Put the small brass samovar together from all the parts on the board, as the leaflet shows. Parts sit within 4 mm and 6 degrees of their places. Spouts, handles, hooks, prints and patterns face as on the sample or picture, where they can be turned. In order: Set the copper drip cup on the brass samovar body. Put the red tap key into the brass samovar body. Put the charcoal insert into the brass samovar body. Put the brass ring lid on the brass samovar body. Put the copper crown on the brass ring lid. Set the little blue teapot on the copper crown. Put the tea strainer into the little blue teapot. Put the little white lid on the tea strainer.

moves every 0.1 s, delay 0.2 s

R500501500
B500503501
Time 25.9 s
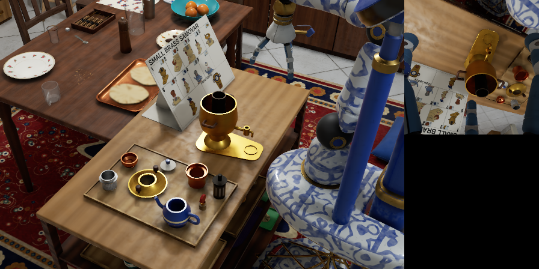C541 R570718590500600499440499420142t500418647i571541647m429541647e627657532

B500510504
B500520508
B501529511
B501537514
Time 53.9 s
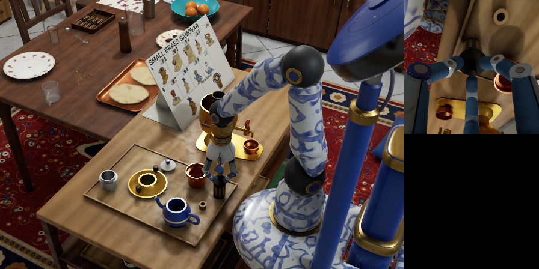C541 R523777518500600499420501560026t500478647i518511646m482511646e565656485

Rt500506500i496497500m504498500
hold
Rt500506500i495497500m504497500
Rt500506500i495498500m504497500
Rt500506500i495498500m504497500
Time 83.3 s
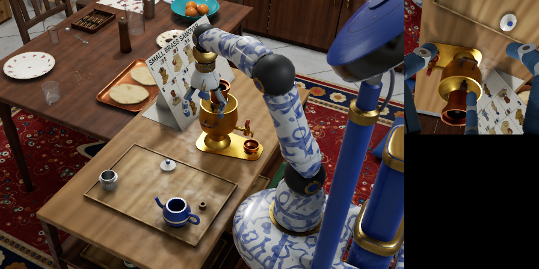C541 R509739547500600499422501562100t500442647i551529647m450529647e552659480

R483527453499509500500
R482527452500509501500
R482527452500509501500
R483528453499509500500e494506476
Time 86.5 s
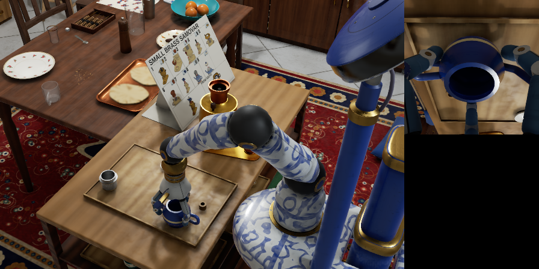C541 R490788492501600499449501586086t500449647i545526647m456525647e534673452

R500500500t500513499i485491498m515491498
R500494501t500513498i484491497m515491497
R501486505500499500500t500513498m515491497
R505476514500494500500
R509469524500489500500m515492497
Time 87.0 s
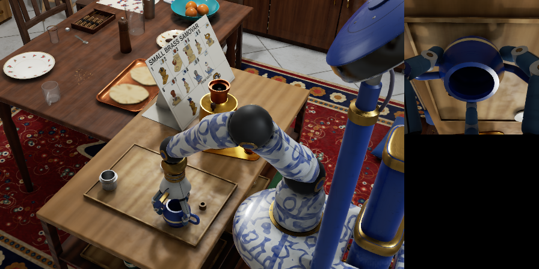C541 R490786492501600499449501586081t500451646i542524647m458524647e536672453

R511466531500485500500
R512467535500482500500
R513469538500481500500e522484525
R513469539501480500500
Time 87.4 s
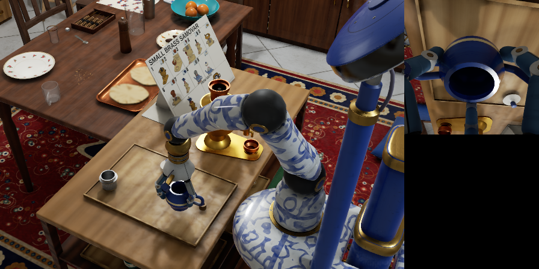C541 R494773502500600499435501576081t500452646i542525647m458524647e545664463

R513470539501480499500
R513470539501480499500
R513471539500480499500
R514470539500480500500
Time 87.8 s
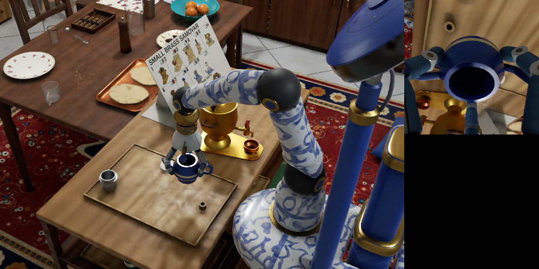C541 R499760518500600499416501554081t500452646i542525647m458524647e553659473

R514470539501480500500
R513471539501480500500
R512471538501480499500
R513471538500481499500
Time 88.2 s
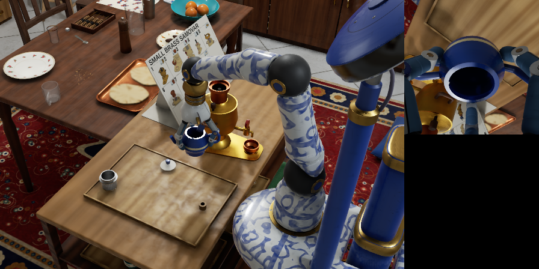C541 R505746535499600499404500526081t500452646i542525647m458524647e558657481

R513471538500481500500e488503508
R513471538500480500500
R513471538501480499500
R514472538501480499500
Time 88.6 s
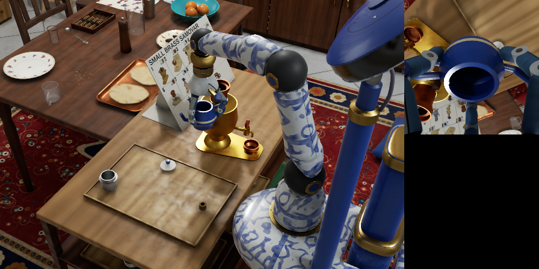C541 R511734551499600499400499498081t500452646i542525647m458524647e553658485

R514473538500480500500
R513474539500480500500m516493497
R514477541500480500500
R515484541500481500500
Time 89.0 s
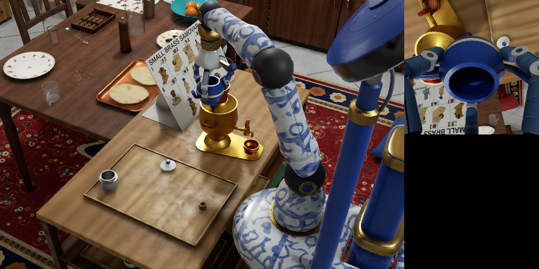C541 R515723565500600499404499473081t500452646i542525647m458524647e549660491

R514498537501483500500e488513530
R511512529501486500500
R506519517501492500500
R503520507
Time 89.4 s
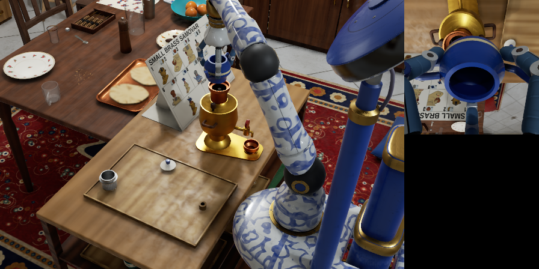C541 R522716583500600499416499445081t500452646i543525647m459525647e541667507

R500513501501499501500
R500505499
R500501500500500500500
hold
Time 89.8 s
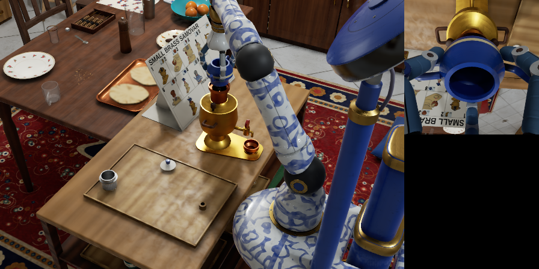C541 R523723587499600499419499441081t500452646i543525647m459525647e541668508

hold
hold
R501502499
R500505499501499500500
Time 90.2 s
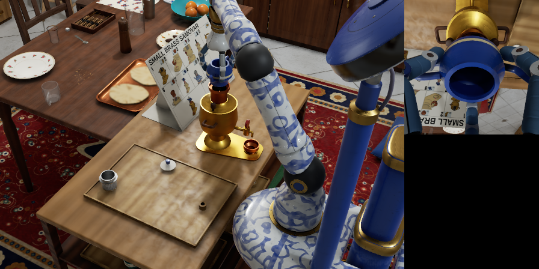C541 R523723587499600499419499441081t500452646i543525647m459525647e541668508

R500506499
R500506500
R500505500
R500505500
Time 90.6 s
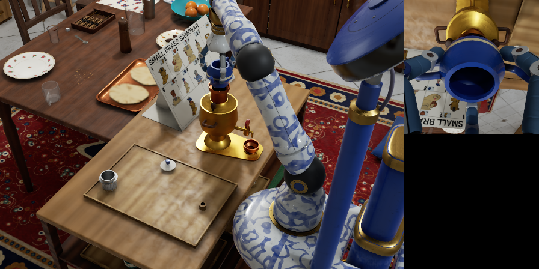C541 R523724586499600500420499440081t500452646i543525647m459525647e541667507

R500505499
R501506500
R501506500
R500505500
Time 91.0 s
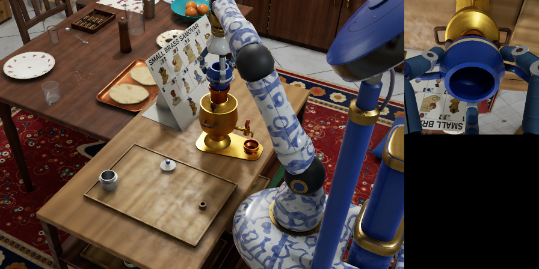C541 R523727586499600500420499440081t500452646i543525647m459525647e541667507

R500505500
R500505500i484492497m515491497
hold
R500502499
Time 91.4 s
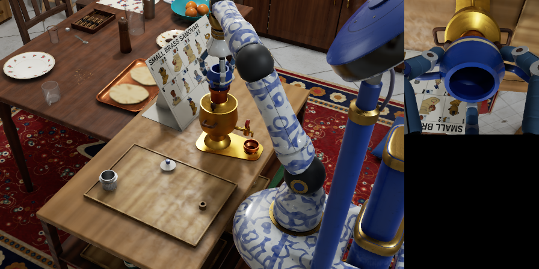C541 R523728587499600500420499440081t500452646i543525647m459525647e541668507

hold
hold
Rt500509499i488493498m512494498
R500502500500501500500t500503500i496498500m504498500
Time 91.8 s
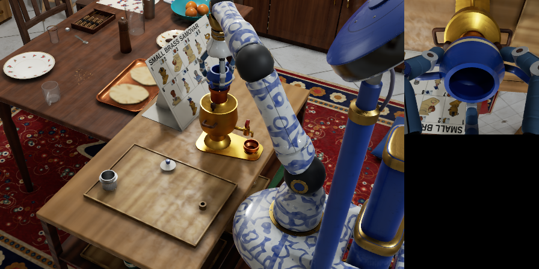C541 R523729586499600500420499440081t500452646i542525646m458524647e541667507

Rt500499500i501500500m499500500
Rt500499500i501501500m499500500
Rt500498500i501501500m499501500
R500501500t500498500i502501500m498501500
R500494500t500494500i505502500m495503500
R500486500500499500500t500493500i506503500m494503500
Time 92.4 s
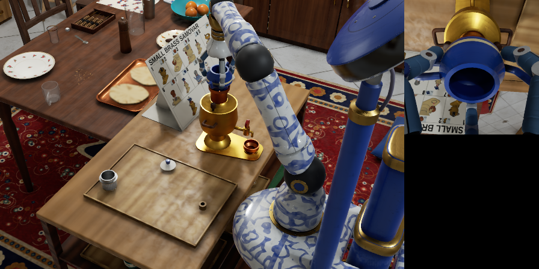C541 R523729586499600500419499441086t500450646i544526646m456525647e541668507

R501480499i504502500
R500477499
R496471497
R490467494e498502503
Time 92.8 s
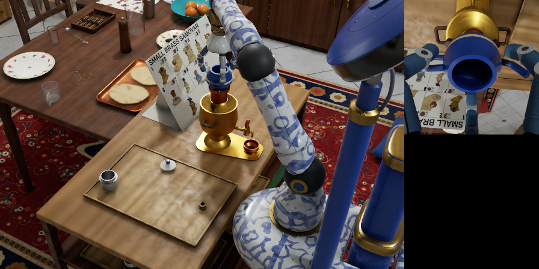C541 R523722586499600500420500440098t500443646i549529646m451528647e542667508

R478475486500501500500e494503498
R466489478e491502491
R458505473
R455515471
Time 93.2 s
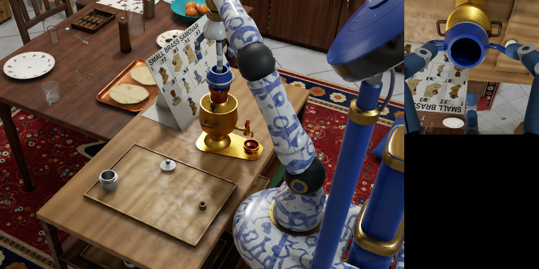C541 R518711584499600500419500441099t500443646i549529646m450528647e541667507

R455522471499501500500
R457525472
R458527473500501501500
R458528473500501501500e484508486
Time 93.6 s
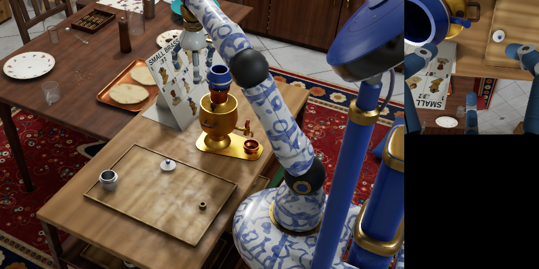C541 R498717571500600500419500442099t500443646i549529646m450528647e535669499

R457528473e481511487
R457527473
R458527473500501501500
R458527473
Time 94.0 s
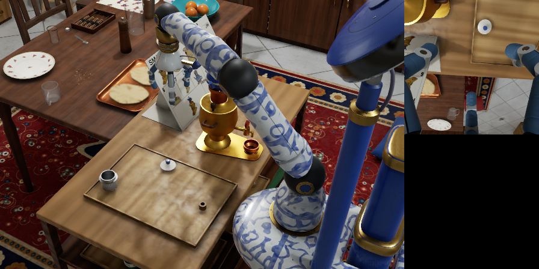C541 R482726561500600500418500443099t500443646i549529646m450529647e529672495

R458527473
R458527473
R458528473500501500500e477522494
R459530473e477525494
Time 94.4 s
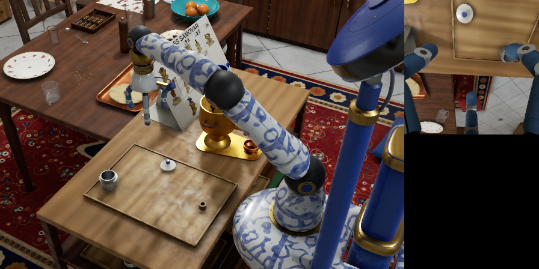C541 R462739548500600500417500444099t500443646i549529646m450529647e518680491

R461533474499501501500e479525496
R464536477
R467541479
R471546481500501501500
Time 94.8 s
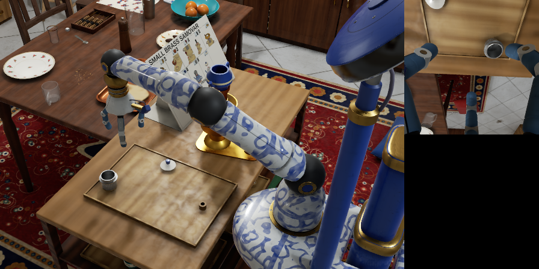C541 R446750538501600499417500445099t500443646i549529646m450529647e510689489

R479548486
R486547491
R493537496
R497526499
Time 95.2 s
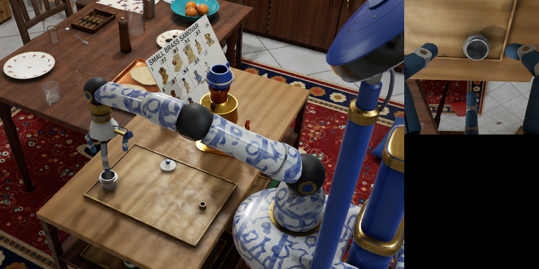C541 R434768530500600499416500446099t500443646i549529646m450529647e503700488

R500513500
hold
hold
hold
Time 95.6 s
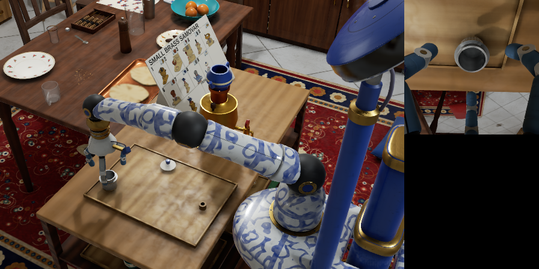C541 R432779529500600499416500446099t500443646i549529646m450529647e501705488

hold
hold
hold
R501501499
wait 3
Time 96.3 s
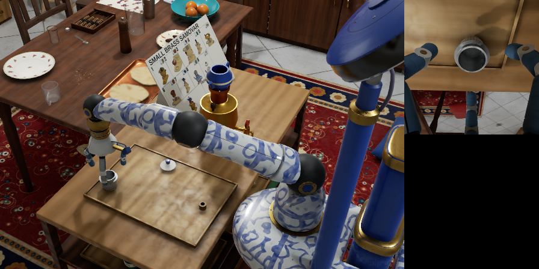C541 R432779529500600499416499446099t500443646i549529646m450529647e501704488

R500508501t500507500i495497500m505497500e498503499
R500515501t500513500i490494500m510495500e497506498
R500517500t500512500i489493500m510494500
R500513500t500510500i490494500m510494500
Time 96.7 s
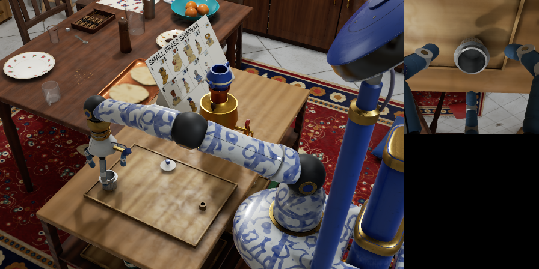C541 R432782529500600499416499446088t500449647i545526646m455526647e500706487

R500507500t500502500i497498500m503498500
Rt500506499i492495499m508495499
Rt500503500i497498500m503498500
Rt500504500i496497500m505497500
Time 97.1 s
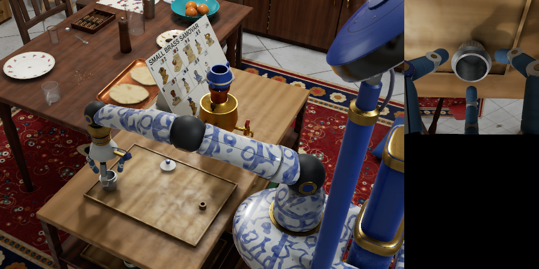C541 R432785529500600499416499446068t500458646i536521646m463521646e499708487

Rt500501501i499499501m502499501
Rt500506500i494497500m506497500
Rt500511500i491495500m509495500
Rt500503499i496498499m505498499
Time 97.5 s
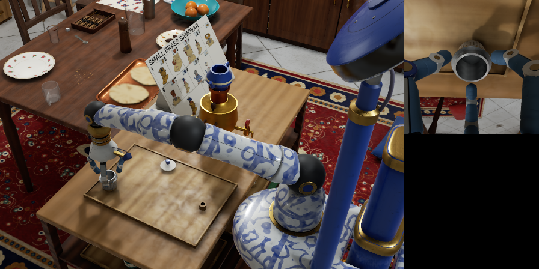C541 R432785529500600499416499446058t500462647i532518647m468518647e499708487

Rt500501500i499500500m501499500
Rt500501500i499499500m501499500
Rt500507499i493496498m507496498
Rt500511497i488493496m513493496
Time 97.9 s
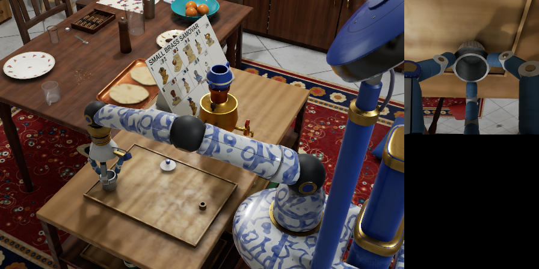C541 R432785529500600499416499446048t500468646i527516646m473516647e499708487

R501500500t500511497i486492495m514492495
R501493500
R500484501
R502470502
R505459503500501500500
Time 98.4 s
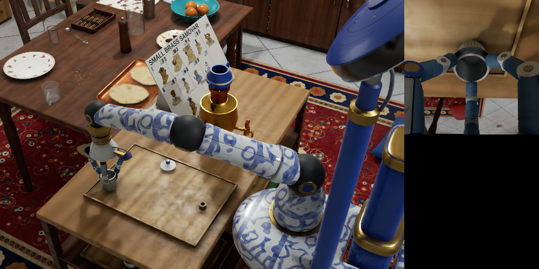C541 R432784529500600499416499446043t500470646i525515646m475514646e500707487

R509451505500502500500
R514448508
R520449512500501499500e514476504
R525452516500501499500e516476504
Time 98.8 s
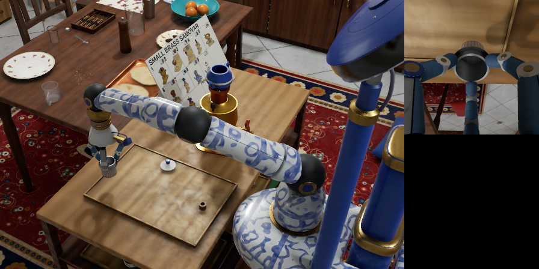C541 R434768530499600500415499447043t500470646i525515646m475514646e503700488

R530457519500502500500e518474505
R534461522e520474506
R539466524500502499500
R541470526
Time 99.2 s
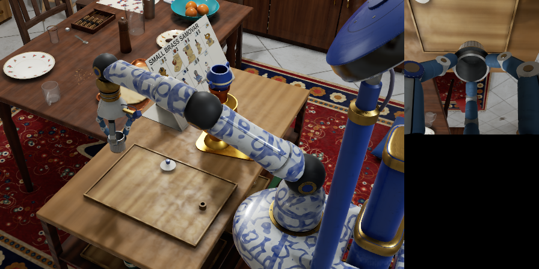C541 R446745538499600500414499449043t500470646i525515646m475514646e512686490

R543472527500501499500
R543473527500501500500
R543475527500502500500
R543475527500502499500e518487510
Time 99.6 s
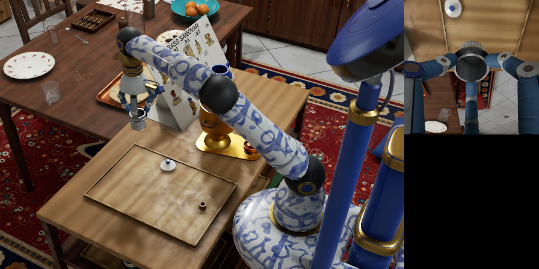C541 R461733547499600499413499450043t500470646i525515646m475514646e520679492

R543474528500502499500e516489511
R543475527e516490512
R543475527500501499500
R543475527500502499500
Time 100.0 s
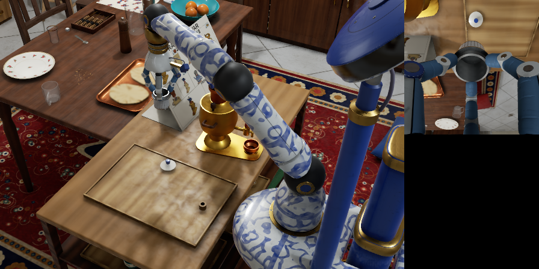C541 R479722559499600499412499452043t500470646i525515646m475514646e528672495

R543474527
R544475527500501500500
R544477527500501500500
R544480528500502500500
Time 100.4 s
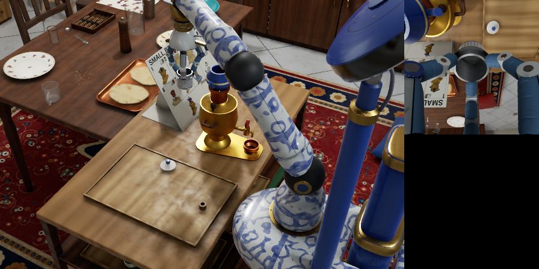C541 R497710570499600499411499454043t500470646i525515646m475514646e535669501

R542487527
R537496523500501499500e507505520
R525506515
R513513508
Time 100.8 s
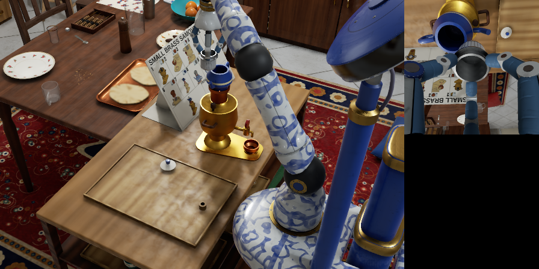C541 R518701583498600499410498456043t500470646i525515646m475514646e542669512

R506510503
hold
R500502500
hold
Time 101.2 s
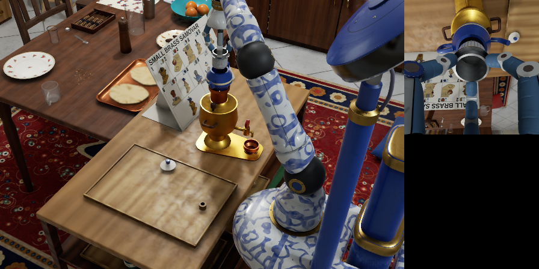C541 R523704587499600499410499456043t500470646i525515646m475514646e542669513

hold
hold
hold
R500502499
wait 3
R500502499
R500504499
R500506499501500499500
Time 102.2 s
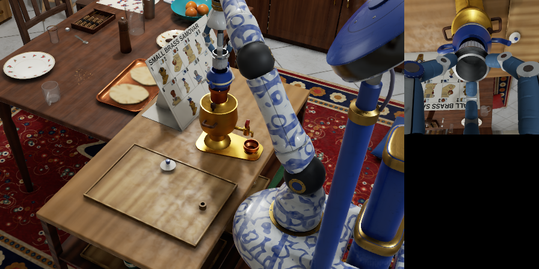C541 R523704587499600499410499456043t500470646i525515646m475514646e542669512

R500507499
R500507499
R501507499t500511496i488492495m513493495
R501507500
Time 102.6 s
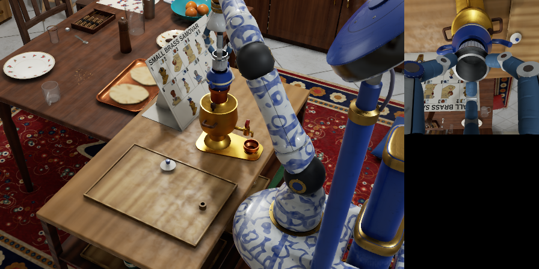C541 R523706586500600500410500456043t500470646i525515646m475514646e542669511

R500506500
R500506500
R500506499
R500507499
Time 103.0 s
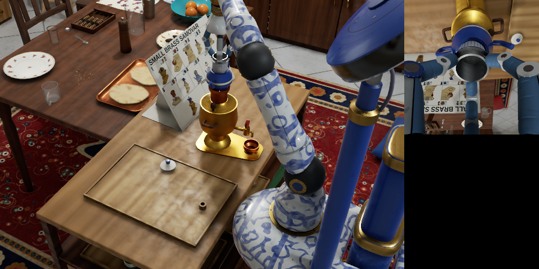C541 R523709587500600500410500456043t500470646i525515646m475515646e542668510

R500507500
R500506500
R500506500
R501506499
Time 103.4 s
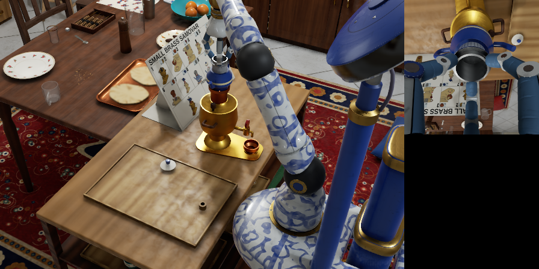C541 R523711586500600500410500456043t500470646i525515646m475515646e541668510

R501507499
R500507500
R500506500
R500506500
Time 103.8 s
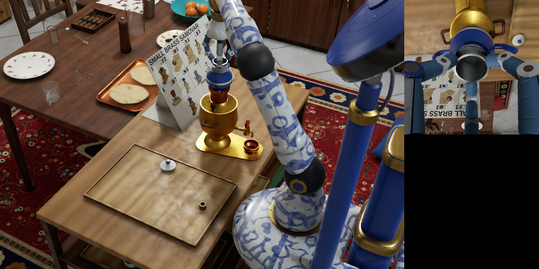C541 R523713586500600500410500456043t500470646i525515646m475515646e542668509

R500506499
R500507499
R500507500
R501507500
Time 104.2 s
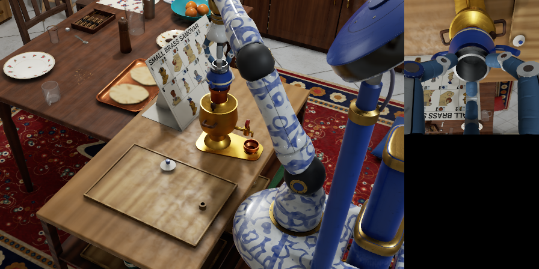C541 R523715586500600500410500456043t500470646i525515646m475515646e541668509

R500507500
R500505500
hold
hold
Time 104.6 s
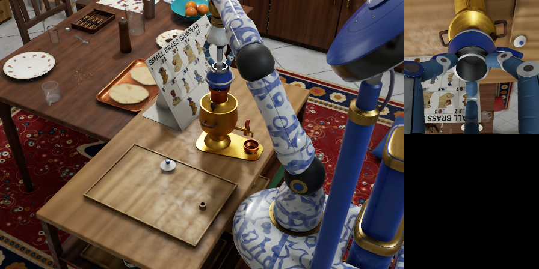C541 R523718586500600500410500456043t500470646i525515646m475515646e541668508

Rt500505498i494496498m507496498
R500502499500499500500t500501500i499500500m501500500
Rt500499500i501500500m499500500
Rt500499500i501501500m499501500
Rt500498500i502501500m498501500
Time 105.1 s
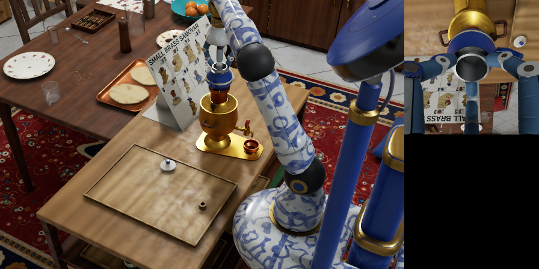C541 R523718586500600500410500456045t500469646i526515646m474515646e541668508

R500500500t500497500i502501500m498501500
R500493500t500493500i506503500m494504500
R499485499500501500500i505503500
R494478495e498501502
R487476489500500500500i502501500m498501500e497501499
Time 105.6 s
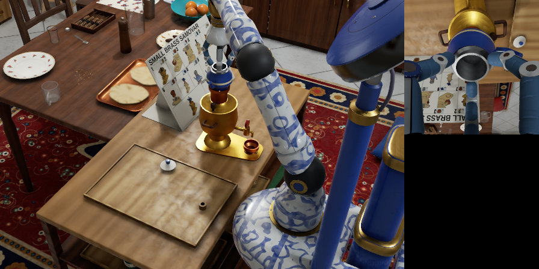C541 R523716586500600500410500455056t500463646i531518646m470518647e542668509

R476487480500499500500e496499491
R468501473500498500500
R464513470
R463521470499498500500
